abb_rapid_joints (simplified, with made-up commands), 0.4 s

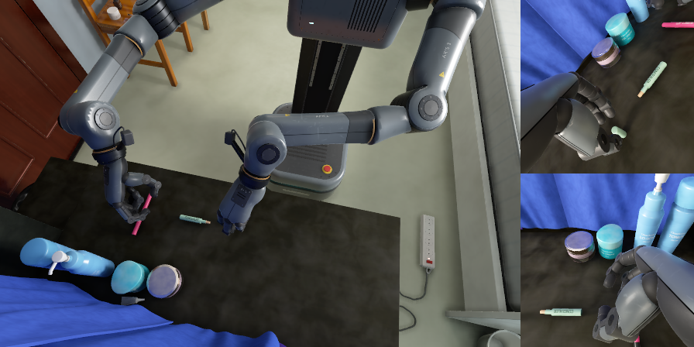R joints 28 65 -20 68 -89 58 -161, 641 -361 830, -2 58 -81, 94 -25 -21, 15, tips 17 24 108, 26 67 109, 6 44 75, -13 40 66. L joints 63 9 -63 76 30 -71 57, 616 -162 805, 0 0 -100, -94 34 0, 26, tips 17 -25 124, 25 -67 125, 6 -68 125, -13 -40 67. Torso joints 541. Camera 801 -58 1462, -42 -10 -90, -22 98 0
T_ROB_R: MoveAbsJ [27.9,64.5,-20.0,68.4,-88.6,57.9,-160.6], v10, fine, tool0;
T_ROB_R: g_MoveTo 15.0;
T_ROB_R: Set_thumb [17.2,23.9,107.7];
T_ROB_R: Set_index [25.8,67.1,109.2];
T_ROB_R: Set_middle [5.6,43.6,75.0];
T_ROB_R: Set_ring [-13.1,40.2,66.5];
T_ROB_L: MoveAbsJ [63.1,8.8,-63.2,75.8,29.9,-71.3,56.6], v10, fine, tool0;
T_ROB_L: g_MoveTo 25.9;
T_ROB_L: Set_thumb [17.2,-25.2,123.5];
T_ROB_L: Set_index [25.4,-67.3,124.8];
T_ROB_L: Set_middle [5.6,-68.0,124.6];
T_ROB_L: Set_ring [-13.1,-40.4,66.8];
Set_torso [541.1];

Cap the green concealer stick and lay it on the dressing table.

T_ROB_R: g_MoveTo 6.9;
T_ROB_R: Set_thumb [17.7,27.2,106.2];
T_ROB_R: Set_index [25.7,61.5,107.2];
T_ROB_R: Set_middle [5.6,43.6,74.9];
T_ROB_R: Set_ring [-13.0,40.2,65.8];
T_ROB_L: MoveAbsJ [61.3,8.1,-64.6,73.9,28.2,-68.8,57.2], v80, fine, tool0;
T_ROB_L: g_MoveTo 11.1;
T_ROB_L: Set_thumb [17.7,-37.5,120.6];
T_ROB_L: Set_index [24.7,-59.0,122.8];
T_ROB_L: Set_middle [5.6,-60.6,122.6];
T_ROB_L: Set_ring [-13.1,-40.4,65.3];
